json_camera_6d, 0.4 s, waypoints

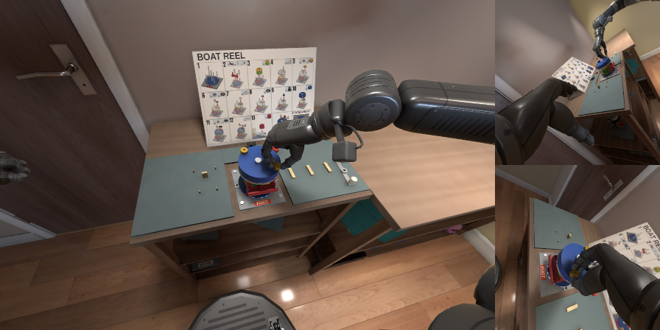R 75 -3 440, -6 62 78, -92 -34 20, 10, tips 14 35 123, 24 61 125, 7 59 125, -10 41 57, -22 42 51. L -415 57 289, 36 34 87, -70 71 1, 96, tips 15 12 123, 21 -106 124, 4 -106 125, -13 -107 122, -28 -104 102. Base. Head -13 40. Camera 459, 4 -65 -76
{"right": {"position": [0.075, -0.003, 0.440], "rotation": [-0.389, 0.710, -0.587, -0.919, -0.340, 0.198], "gripper": 0.010, "thumb": [0.014, 0.035, 0.123], "index": [0.024, 0.061, 0.125], "middle": [0.007, 0.059, 0.125], "ring": [-0.010, 0.041, 0.057], "little": [-0.022, 0.042, 0.051]}, "left": {"position": [-0.415, 0.057, 0.289], "rotation": [0.614, 0.614, -0.497, -0.702, 0.712, 0.014], "gripper": 0.096, "thumb": [0.015, 0.012, 0.123], "index": [0.021, -0.106, 0.124], "middle": [0.004, -0.106, 0.125], "ring": [-0.013, -0.107, 0.122], "little": [-0.028, -0.104, 0.102]}, "base": [0.000, 0.000, 0.000], "head": [-0.227, 0.697]}

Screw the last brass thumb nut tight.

{"right": {"position": [0.074, -0.002, 0.439], "rotation": [-0.877, 0.341, -0.339, -0.476, -0.707, 0.522], "gripper": 0.000, "thumb": [0.018, 0.053, 0.116], "index": [0.022, 0.052, 0.122], "middle": [0.006, 0.050, 0.121], "ring": [-0.010, 0.043, 0.056], "little": [-0.021, 0.041, 0.052]}, "left": {"position": [-0.415, 0.057, 0.289], "rotation": [0.618, 0.609, -0.498, -0.699, 0.715, 0.006], "gripper": 0.096, "thumb": [0.015, 0.012, 0.123], "index": [0.021, -0.106, 0.124], "middle": [0.004, -0.106, 0.125], "ring": [-0.013, -0.107, 0.122], "little": [-0.028, -0.104, 0.102]}, "base": [0.000, 0.000, 0.000], "head": [-0.230, 0.697]}
